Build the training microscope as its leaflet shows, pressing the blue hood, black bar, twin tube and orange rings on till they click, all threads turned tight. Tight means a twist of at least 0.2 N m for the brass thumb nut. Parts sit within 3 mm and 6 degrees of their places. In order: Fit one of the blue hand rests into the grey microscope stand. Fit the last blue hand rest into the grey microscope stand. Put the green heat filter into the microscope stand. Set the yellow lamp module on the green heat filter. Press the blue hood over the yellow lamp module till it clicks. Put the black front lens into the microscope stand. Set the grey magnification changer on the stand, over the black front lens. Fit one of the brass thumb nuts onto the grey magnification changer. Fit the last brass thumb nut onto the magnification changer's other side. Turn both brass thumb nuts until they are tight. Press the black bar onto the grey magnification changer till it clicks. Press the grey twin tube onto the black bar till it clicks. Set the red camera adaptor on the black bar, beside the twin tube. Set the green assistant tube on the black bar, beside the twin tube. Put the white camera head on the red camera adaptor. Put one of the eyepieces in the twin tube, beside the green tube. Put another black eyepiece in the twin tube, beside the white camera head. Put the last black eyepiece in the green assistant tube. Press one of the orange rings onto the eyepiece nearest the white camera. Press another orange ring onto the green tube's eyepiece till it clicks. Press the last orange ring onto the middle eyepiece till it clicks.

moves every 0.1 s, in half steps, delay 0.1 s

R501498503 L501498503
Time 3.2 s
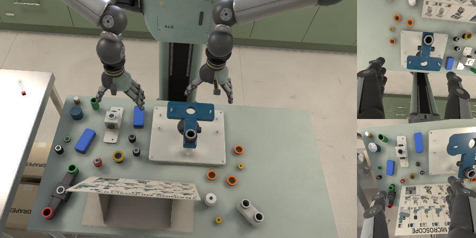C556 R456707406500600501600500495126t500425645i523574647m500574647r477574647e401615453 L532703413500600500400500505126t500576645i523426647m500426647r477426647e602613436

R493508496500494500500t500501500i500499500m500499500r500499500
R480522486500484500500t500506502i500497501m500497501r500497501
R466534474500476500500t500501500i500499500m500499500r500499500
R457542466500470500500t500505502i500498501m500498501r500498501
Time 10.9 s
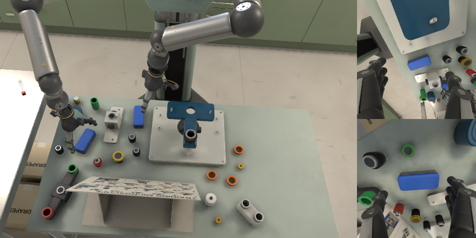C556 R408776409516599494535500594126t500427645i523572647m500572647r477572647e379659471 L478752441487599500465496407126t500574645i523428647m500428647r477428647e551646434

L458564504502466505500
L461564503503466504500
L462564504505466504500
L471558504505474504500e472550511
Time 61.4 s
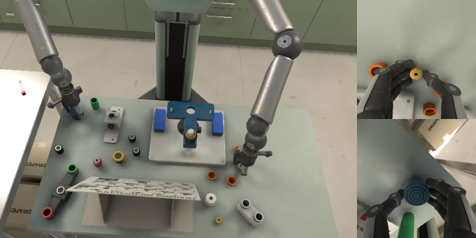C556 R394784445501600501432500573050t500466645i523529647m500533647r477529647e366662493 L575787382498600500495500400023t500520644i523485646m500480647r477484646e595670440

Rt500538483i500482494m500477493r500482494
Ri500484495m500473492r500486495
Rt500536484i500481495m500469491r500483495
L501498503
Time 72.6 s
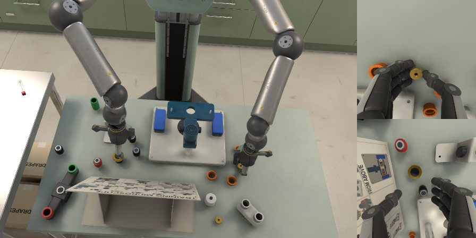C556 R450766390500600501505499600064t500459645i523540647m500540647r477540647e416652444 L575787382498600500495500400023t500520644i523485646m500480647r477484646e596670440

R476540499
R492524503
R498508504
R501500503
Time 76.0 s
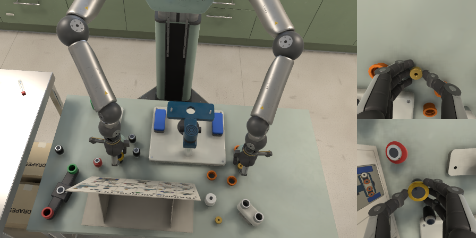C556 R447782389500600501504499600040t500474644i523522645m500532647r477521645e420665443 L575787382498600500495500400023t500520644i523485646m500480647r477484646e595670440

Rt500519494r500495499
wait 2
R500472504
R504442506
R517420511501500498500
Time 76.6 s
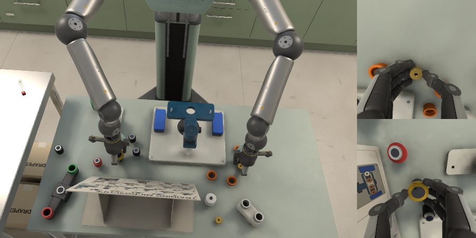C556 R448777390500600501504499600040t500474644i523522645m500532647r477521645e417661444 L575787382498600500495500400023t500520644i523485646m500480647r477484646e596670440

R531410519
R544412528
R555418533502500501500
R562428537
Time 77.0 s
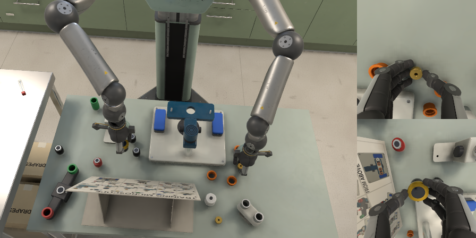C556 R457758395501600501504499600040t500474644i523522645m500532647r477521645e414650444 L575787382498600500495500400023t500520644i523485646m500480647r477484646e596670440

R568436538
R573442542502500501500
R576444544e536470491
R578450545e540468491
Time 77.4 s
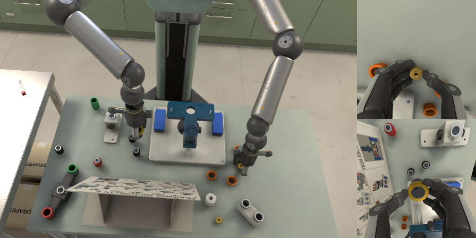C556 R473745403500600502504498600040t500474644i523522645m500532647r477521645e419643443 L575787382498600500495500400023t500520644i523485646m500480647r477484646e595670440

R582454547e554460491
R583460549503500499500e560464491
R583464549
R585468548e565476494
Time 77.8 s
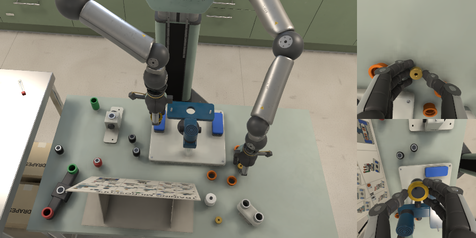C556 R492736413500600503504497600040t500474644i523522645m500532647r477521645e430636441 L576787382498600500495500400023t500520644i523485646m500480647r477484646e595670440

R585472548502500501500e571470497
R585480550e572482497
R586488551
R577504547
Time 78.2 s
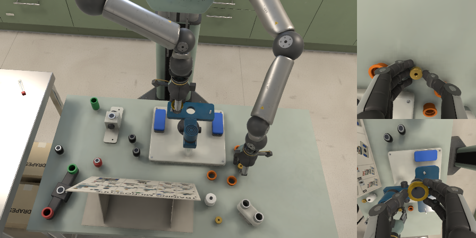C556 R511732423500600503504497600040t500474644i523522645m500532647r477521645e446631441 L576787382498600500495500400023t500520644i523485646m500480647r477484646e595670440

R567520541
R544536528501500498500
R518542513
R502530505
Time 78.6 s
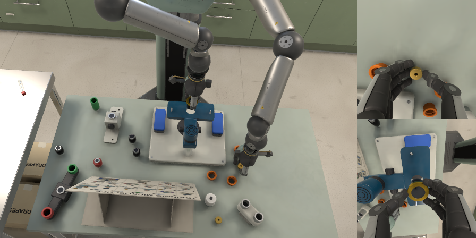C556 R522739429500600504504496600040t500474644i523522645m500532647r477521645e455637440 L576787382498600500495500400023t500520644i523485646m500480647r477484646e595670440

R497512501
hold
hold
hold
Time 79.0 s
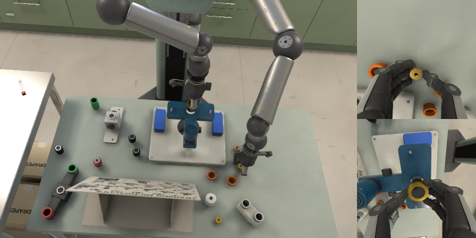C556 R522741429500600504504496600040t500474644i523522645m500532647r477521645e455638440 L576787382498600500495500400023t500520644i523485646m500480647r477484646e595670440

hold
hold
R495498502
hold
hold
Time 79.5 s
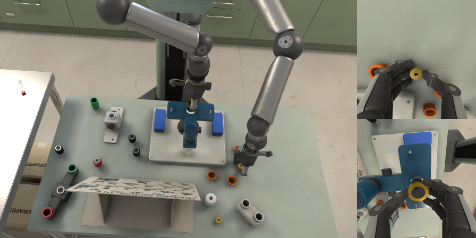C556 R521741429500600504504496600040t500474644i523522645m500532647r477521645e455638440 L576787382498600500495500400023t500520644i523485646m500480647r477484646e595670440

hold
R496502503
R495506502501500498500
R495508502
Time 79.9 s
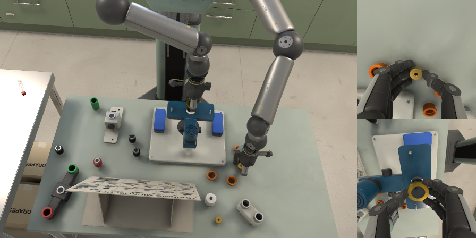C556 R521742429500600504504496600040t500474644i523522645m500532647r477521645e455639439 L576787382498600500495500400023t500520644i523485646m500480647r477484646e595670440

R496508503
R499508502
R499508502
R499506502
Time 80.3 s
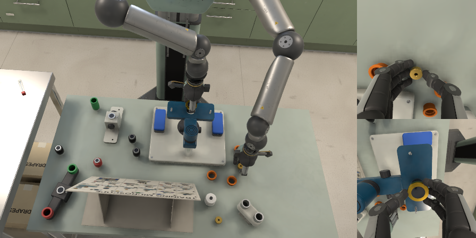C556 R521744429501600504504495600040t500474644i523522645m500532647r477521645e455641439 L576787382498600500495500400023t500520644i523485646m500480647r477484646e595670440

R496504503
R496502503
R498502504
hold
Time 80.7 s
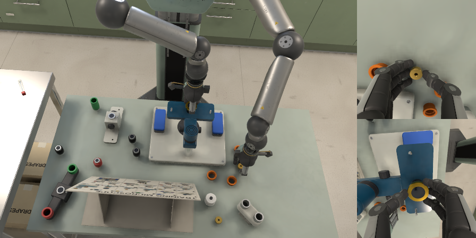C556 R521745429501600504504496600040t500474644i523522645m500532647r477521645e455641439 L576787382498600500495500400023t500520644i523485646m500480647r477484646e595670440

hold
hold
R497508501t500518494i500494499m500479494r500495498
R497518501
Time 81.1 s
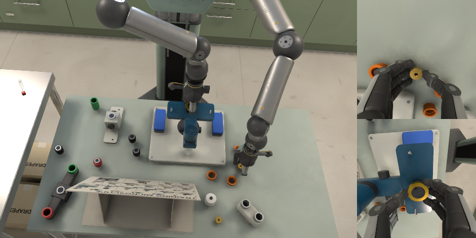C556 R521746429501600504504496600040t500474644i523522645m500532647r477521645e455642439 L576787382498600500495500400023t500520644i523485646m500480647r477484646e595670440

R498522504
R498520504t500514496i500495499m500484496r500496499
R499512502t500505499i500498500m500494499r500499500
Rt500499500i500501500m500501500r500501500
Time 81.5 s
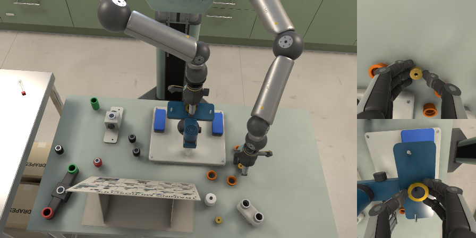C556 R521750429501600504504496600040t500474644i523522646m500532647r477520645e456644439 L576787382498600500495500400023t500520644i523485646m500480647r477484646e595670440

hold
Rt500499500i500501499r500501500
Rt500498501m500500499
Rt500495501i500503500m500502500r500503500
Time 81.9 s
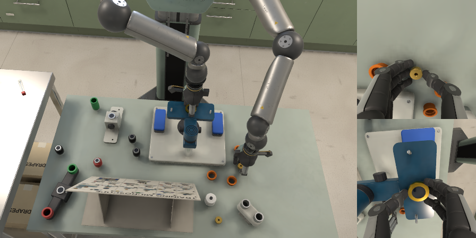C556 R521750429501600504504496600043t500474644i523524646m500534647r477523645e456645439 L576787382498600500495500400023t500520644i523485646m500480647r477484646e595670440

Rt500490501i500509500m500505500r500510501
Rt500483501i500515500m500509500r500516501
R496502503t500481501i500512500m500507500r500514501
Rt500482501i500506501m500503500r500507501
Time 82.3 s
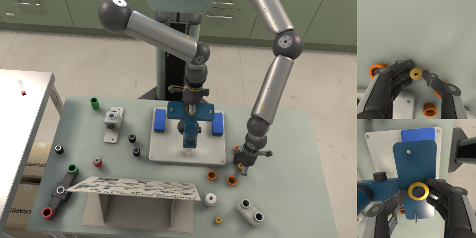C556 R521750429501600504504496600056t500467644i523535646m500541647r477534646e456644439 L576787382498600500495500400023t500520644i523485646m500480647r477484646e595670440

Rt500485501m500499500
R497500501t500487500i500501500m500500499r500502500
R495482502502498501500t500486500i500505500m500503500r500505500
R490460502502492501500t500487499i500507500m500506500r500507500
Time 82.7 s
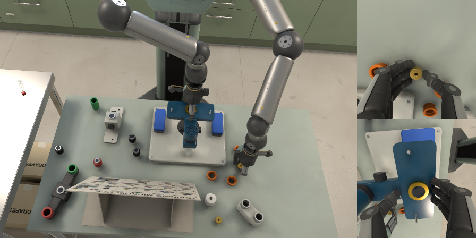C556 R521750429500600504504496600073t500452645i523539647m500542646r477539647e455644439 L576787382498600500495500400023t500520644i523485646m500480647r477484646e595670440

R473454505501480498500t500499500m500505500e474460503
R450464507499470497500t500505501m500502500
R433478505498466499500t500507501
R427492504500466500500t500505500m500499500
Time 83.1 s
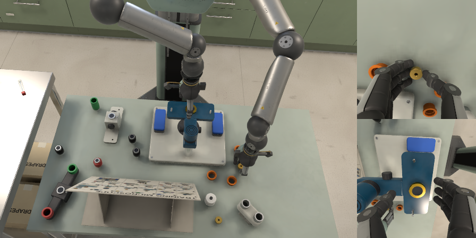C556 R513742429501600504487497599081t500448645i523545647m500547647r477545647e446635440 L576787382498600500495500400023t500520644i523485646m500480647r477484646e595670440

R428502505500466500500t500503500
R429506503498466499500
R428508505498466499500
R427510504500466500500
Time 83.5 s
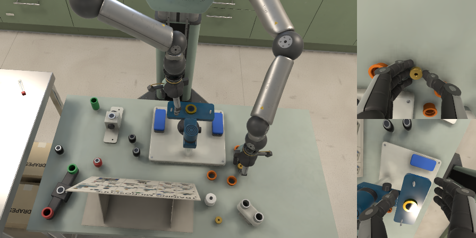C556 R498742430500600503461498592077t500452645i523545647m500546647r477545647e432633441 L576787382498600500495500400023t500520644i523485646m500480647r477484646e595670440

R427512504500464500500e449490513
R428514505498464499500
R428516505498466499500
R428516505500466500500
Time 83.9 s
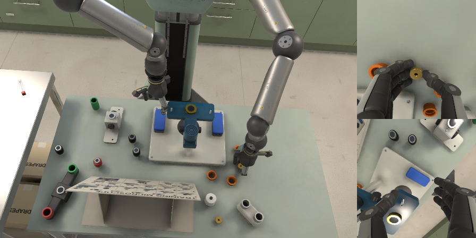C556 R482745431500600502438498578077t500452645i523545647m500546647r477545647e420632445 L576787382498600500495500400023t500520644i523485646m500480647r477484646e595670440

R430518506500466500500
R431520504498466499500
R433520505498466499500e446518520
R430520506499464502500e438536523
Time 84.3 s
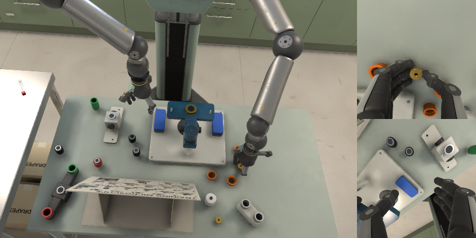C556 R467750432501600502420499560077t500452645i523545647m500546647r477545647e408633450 L575787382498600500495500400023t500520644i523485646m500480647r477484646e595670440

R428522505499464502500e433548528
R431524504500466500500e433548532
R433526505498466499500e441540534
R433526505497466501500e450538534
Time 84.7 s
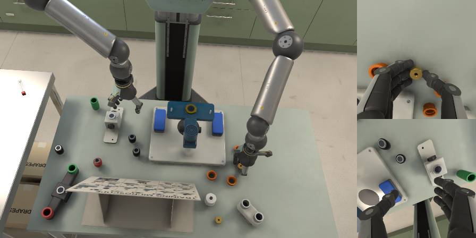C556 R452755433500600502407500536077t500452645i523545647m500546647r477545647e394643457 L575787382498600500495500400023t500520644i523485646m500480647r477484646e595670440

R436528504499466502500e458530531
R442530505499468502500e464528529
R461532503498474499500e473536523
R479532503500484500500e486532511
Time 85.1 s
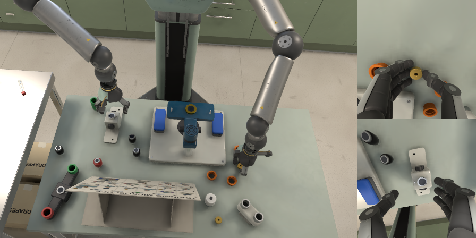C556 R439762433500600501401500512077t500452645i523545647m500546647r477545647e385650464 L575787382498600500495500400023t500520644i523485646m500480647r477484646e595670440

R490522502e501516498
R499508502e504506495
hold
R501498503
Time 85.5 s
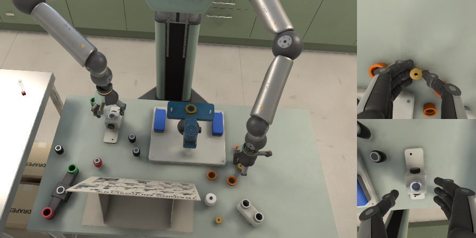C556 R437766434500600501400500507077t500452645i523545647m500546647r477545647e384652464 L575787382498600500495500400023t500520644i523485646m500480647r477484646e595670440

hold
hold
hold
hold
R504498502
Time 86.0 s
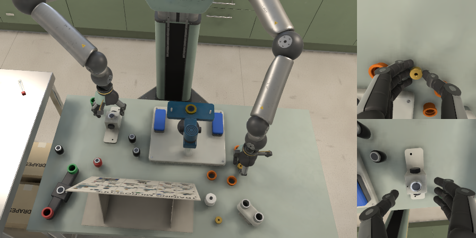C556 R437766433500600501400500508077t500452645i523545647m500546647r477545647e385652464 L575787382498600500495500400023t500520644i523485646m500480647r477484646e595670440

hold
hold
hold
R502518501
R501536498500498500500
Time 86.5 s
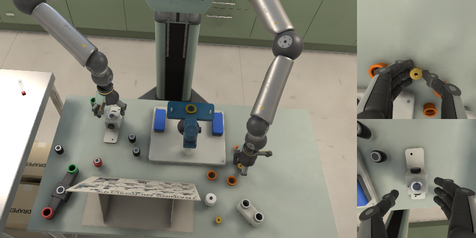C556 R437766433500600501400500508077t500452645i523545647m500546647r477545647e385653464 L575787382498600500495500400023t500520644i523485646m500480647r477484646e595670440

R500540500
R500536500
R500530504
R501520503498500499500
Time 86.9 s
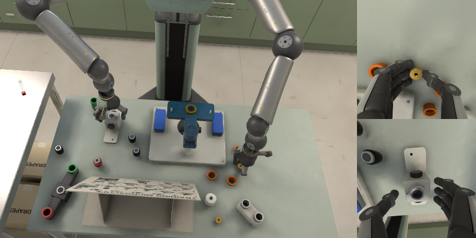C556 R437775433500600501400499507077t500452645i523545647m500546647r477545647e387658462 L575787382498600500495500400023t500520644i523485646m500480647r477484646e595670440

R501510503
R499502502
hold
Rt500501500i500498500m500498500r500499500
